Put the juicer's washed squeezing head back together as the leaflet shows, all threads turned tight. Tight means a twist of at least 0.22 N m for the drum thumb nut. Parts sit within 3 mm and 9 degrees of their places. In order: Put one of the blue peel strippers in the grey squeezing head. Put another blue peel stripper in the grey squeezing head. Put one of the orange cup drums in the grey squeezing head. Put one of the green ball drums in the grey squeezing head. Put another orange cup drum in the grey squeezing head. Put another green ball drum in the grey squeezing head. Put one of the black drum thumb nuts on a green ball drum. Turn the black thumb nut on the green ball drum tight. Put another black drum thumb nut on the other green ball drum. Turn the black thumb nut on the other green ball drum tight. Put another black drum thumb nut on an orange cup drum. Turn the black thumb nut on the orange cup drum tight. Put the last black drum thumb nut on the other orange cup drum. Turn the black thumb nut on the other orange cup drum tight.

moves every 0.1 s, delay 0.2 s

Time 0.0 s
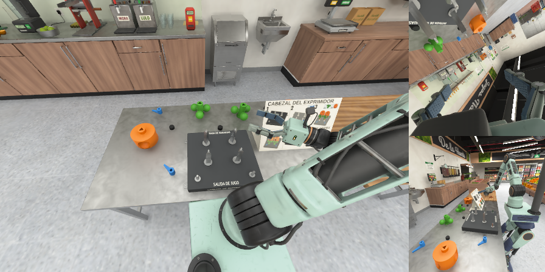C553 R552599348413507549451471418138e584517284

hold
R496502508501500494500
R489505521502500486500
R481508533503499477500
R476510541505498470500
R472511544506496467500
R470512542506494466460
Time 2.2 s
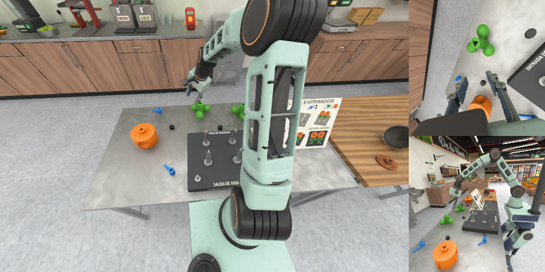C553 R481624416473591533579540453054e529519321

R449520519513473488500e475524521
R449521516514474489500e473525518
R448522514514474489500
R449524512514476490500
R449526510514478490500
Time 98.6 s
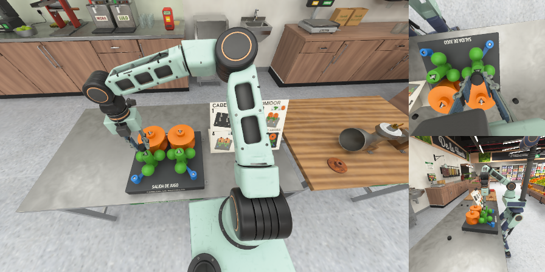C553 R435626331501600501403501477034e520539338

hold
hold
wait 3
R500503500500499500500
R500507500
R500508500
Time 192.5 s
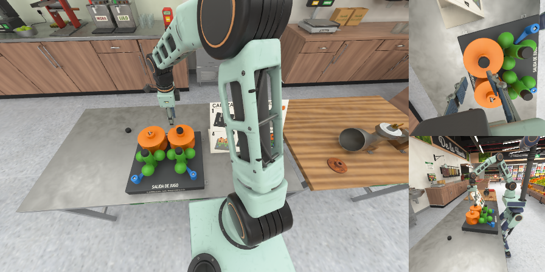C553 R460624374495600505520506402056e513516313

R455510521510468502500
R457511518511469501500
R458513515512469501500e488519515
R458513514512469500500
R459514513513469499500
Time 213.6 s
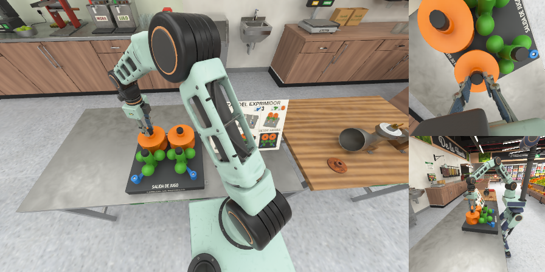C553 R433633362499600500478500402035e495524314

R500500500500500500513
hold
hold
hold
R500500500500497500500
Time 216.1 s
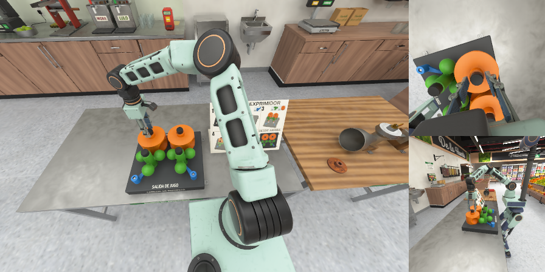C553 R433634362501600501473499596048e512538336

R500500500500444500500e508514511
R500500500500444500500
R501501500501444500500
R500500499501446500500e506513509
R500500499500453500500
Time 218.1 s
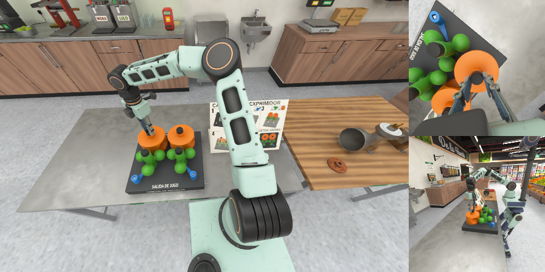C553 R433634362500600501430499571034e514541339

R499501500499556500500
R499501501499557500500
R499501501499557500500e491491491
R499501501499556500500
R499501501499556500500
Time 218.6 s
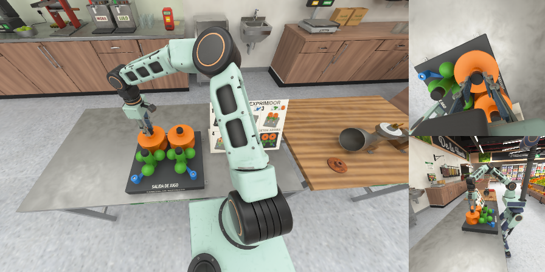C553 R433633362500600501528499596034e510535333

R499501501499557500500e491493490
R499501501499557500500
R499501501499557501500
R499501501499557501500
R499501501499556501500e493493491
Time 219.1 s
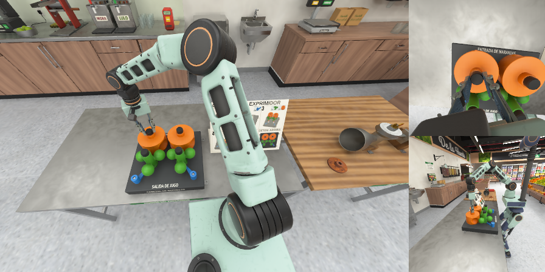C553 R433633362501600500597499523034e505530327

R499501501500556501500
R499501501500557501500
R499501501500557501500
R500501501500556501500e493495490
R500501501500556500500
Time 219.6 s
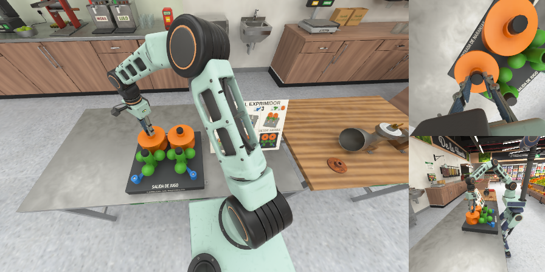C553 R433634362500600499568499426034e500526320

R500501501500555500500
R500501501500547500500
R500501501500536500500
R499501501500521500500
hold
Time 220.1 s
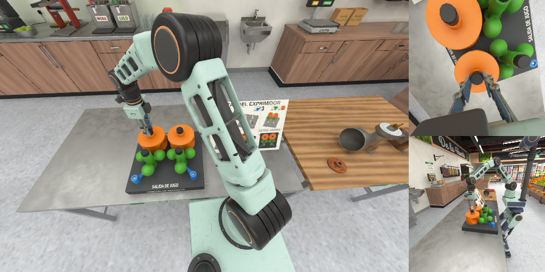C553 R433634363499600500484500401034e495524315

hold
hold
R500501500500499500514
hold
hold
R500500500
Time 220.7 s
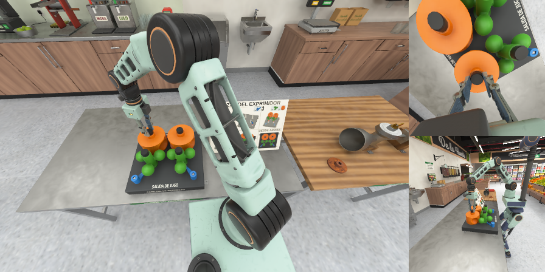C553 R433634362499600500477500403036e495524314

hold
hold
R500500500500490500500
R500500500500473500500e507502508
R500500500500459500500
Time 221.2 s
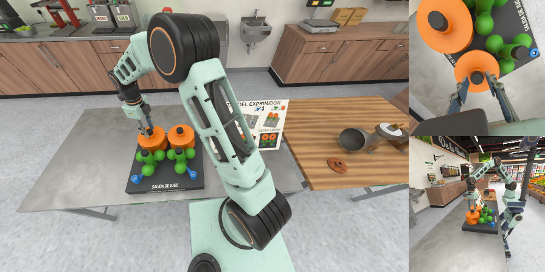C553 R433634363499600500483500401048e495524314

R500500500500451500500
R500500500501448500500
R500500500501446500500e511505512
R500501500500446500500
R500500500500447500500
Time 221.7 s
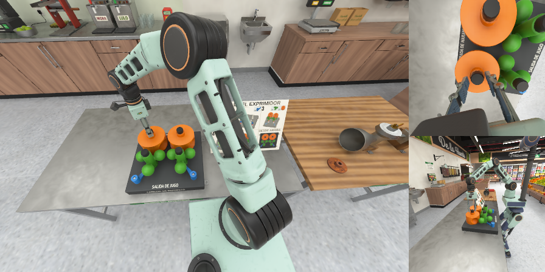C553 R433634362500600500567500425048e500526320

R500500500500447500500
R500500500500446500500
R500500501500446500500e510508513
R500500500500447500500
R501500500500446500500
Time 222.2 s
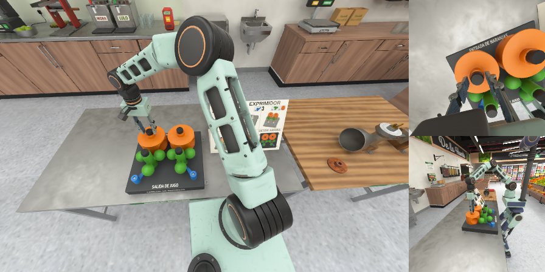C553 R433634362500600500599500516048e505530327

R500501500501447500500e510509511
R500501500501447500500
R500500500500447500500
R499500500500446500500
R500500500500446500500e509512512
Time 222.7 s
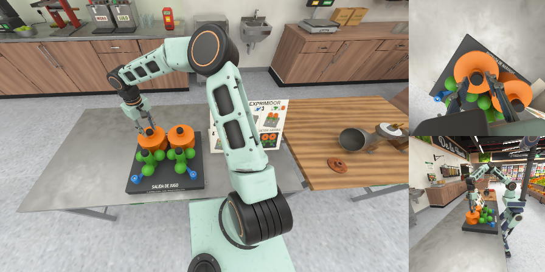C553 R433634362501600500539499592048e510535332

R500500500500446500500
R501500500500447500500
R500500500501451500500
R500501500501460500500e506510508
R499500500500473500460
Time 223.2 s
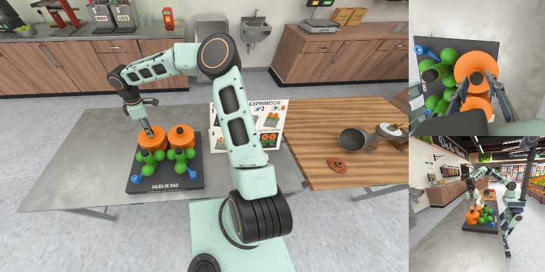C553 R433634362500600501445499584048e514540338

R500500500500488500460
R500500500500497500460
R500500500500500500462
hold
hold
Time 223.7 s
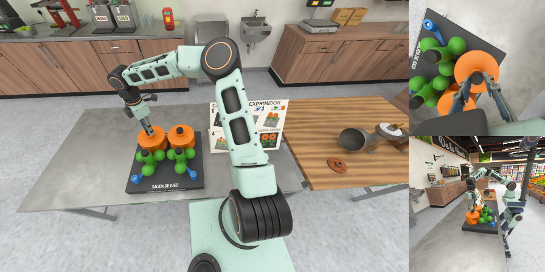C553 R433634362500600501426500567035e515542339

R499500501500511500500
R499500501500529500500
R499500501500544500500
R499500501500553500500e493490491
R499500501499556500500
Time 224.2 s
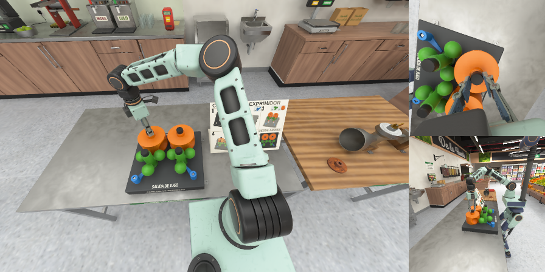C553 R433634362501600501455499590035e513539337

R499500501499558500500
R499500501499558500500
R499500501499558500500e492491490
R499500501499558501500
R499500501499558501500
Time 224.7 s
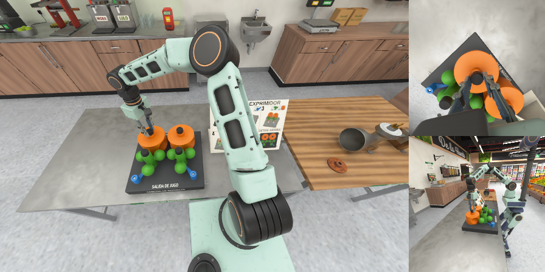C553 R433634362501600501555499584035e509534331

R499500501499557501500
R499500501499557501500e493493490
R499500501500558501500
R499500501500557501500
R499500501500556501500
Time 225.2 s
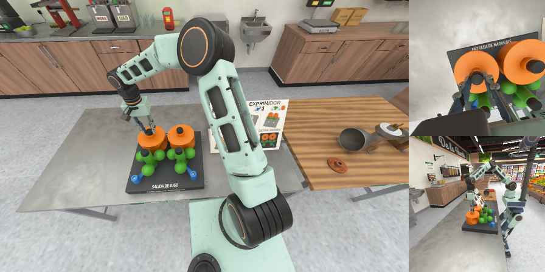C553 R433634362501600499600499491035e503529325

R499500501500557501500e493493490
R499500501500552501500
R499500501500543500500
R499500501500529500500
R499500501500515500500
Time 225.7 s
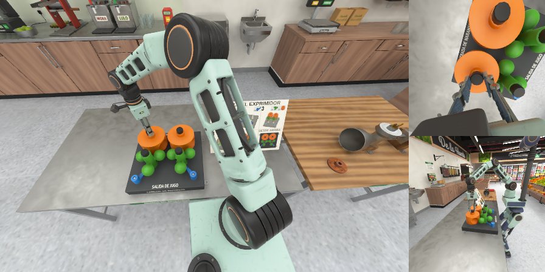C553 R433634362499600499550500414035e499526320

hold
hold
hold
hold
R499500501500515500500
R499500501500528500500
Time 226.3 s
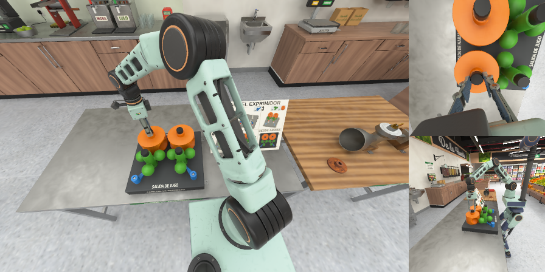C553 R433634362499600499539499408034e498526319

R499500501501522500500
hold
hold
hold
hold
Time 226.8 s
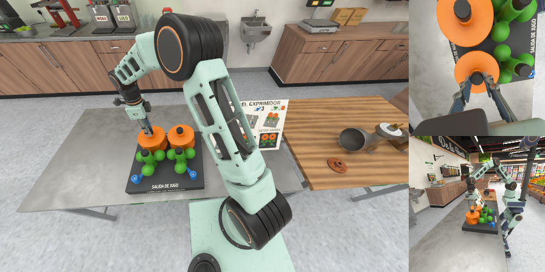C553 R433634362500600500514500401033e497525317

R499500501500501501523
hold
hold
hold
hold
hold
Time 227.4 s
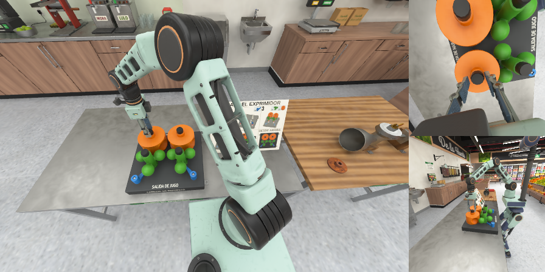C553 R433634363499600500513500401056e497525317

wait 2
R500487499500498500540
R501473499501494501540
R505465496504485502540
R510466491506475503533e526477483
R514470487507470503500
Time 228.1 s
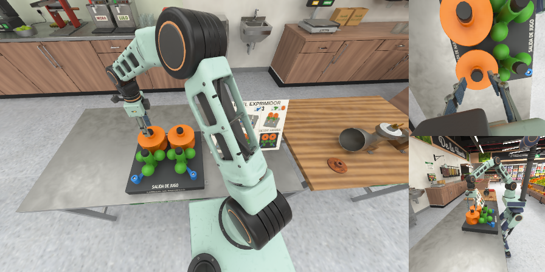C553 R433626362498600501520501402074e501520313

R516475486507470503500
R517480484507470502500
R519484482508470501500
R521485480508471501500
R522487480508473500500
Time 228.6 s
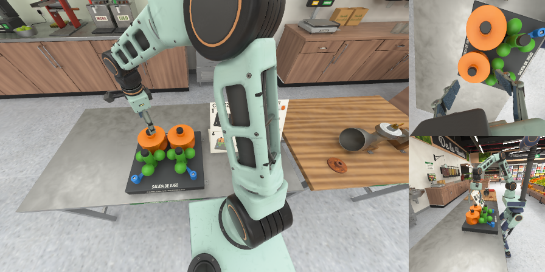C553 R441612355489599511568516428100e516507299

R520492483507479500500
R515498487504486499500
R508500493502492499500
hold
hold
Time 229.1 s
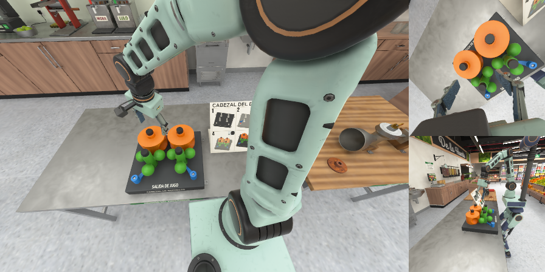C553 R451608346483597518590523462100e524501284

hold
hold
hold
hold
hold
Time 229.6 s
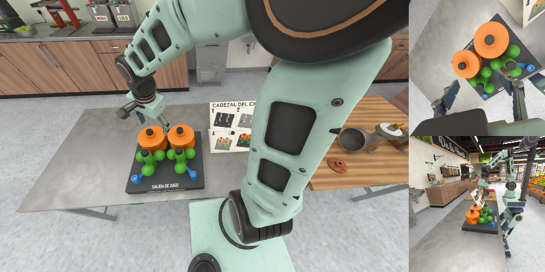C553 R452608346483597518590523463100e524501284

hold
hold
hold
hold
hold
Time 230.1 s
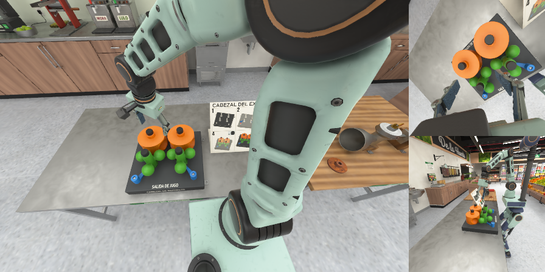C553 R451608346483597518590523463100e524501284

done
